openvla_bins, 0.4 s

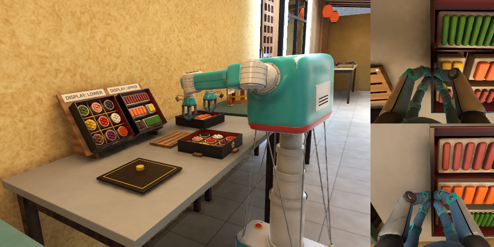R 158 -77 1733, 4 97 25, -99 7 -9, 8, tips 0 -11 123, 11 0 124, 0 11 124, -10 0 124. L 26 -31 1577, 4 97 24, -11 -23 97, 8, tips 0 10 123, 11 0 123, 0 -11 123, -10 0 124. Base. Camera 1188, -4 -97 -24

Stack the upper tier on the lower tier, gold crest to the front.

128 119 126 127 126 129 0 128 140 119 113 128 113 128 113 114 144 128 113 129 120 125 128 128 128 0 128 117 119 115 128 115 128 143 115 142 128 113 128 128 128
